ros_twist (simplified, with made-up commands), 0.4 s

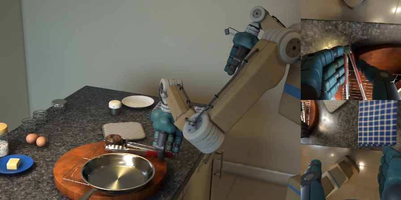R 622 7 281, -1 42 -91, 73 -62 -30, 156, tips 0 -96 181, 43 93 184, 14 93 184, -14 93 184, -43 93 184. L 389 457 75, 11 3 -99, -75 66 -6, 28, tips 0 26 182, 43 -27 185, 14 -27 185, -14 -27 185, -43 -27 185. Camera -1079 1159 908, 86 -37 -36, -39 -92 2

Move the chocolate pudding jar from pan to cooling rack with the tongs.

right_twist: {linear: {x: 0.000, y: 0.000, z: 0.000}, angular: {x: 0.00, y: 0.00, z: 0.00}}
right_gripper: {position: 0.156}
right_thumb: {thumb_x: 0.000, thumb_y: 0.000, thumb_z: 0.000}
right_index: {index_x: 0.000, index_y: 0.000, index_z: 0.000}
right_middle: {middle_x: 0.000, middle_y: 0.000, middle_z: 0.000}
right_ring: {ring_x: 0.000, ring_y: 0.000, ring_z: 0.000}
right_little: {little_x: 0.000, little_y: 0.000, little_z: 0.000}
left_twist: {linear: {x: 0.000, y: 0.000, z: 0.000}, angular: {x: 0.00, y: 0.00, z: 0.00}}
left_gripper: {position: 0.040}
left_thumb: {thumb_x: 0.000, thumb_y: 0.049, thumb_z: 0.001}
left_index: {index_x: 0.000, index_y: -0.014, index_z: -0.003}
left_middle: {middle_x: 0.000, middle_y: -0.014, middle_z: -0.003}
left_ring: {ring_x: 0.000, ring_y: -0.014, ring_z: -0.003}
left_little: {little_x: 0.000, little_y: -0.014, little_z: -0.003}
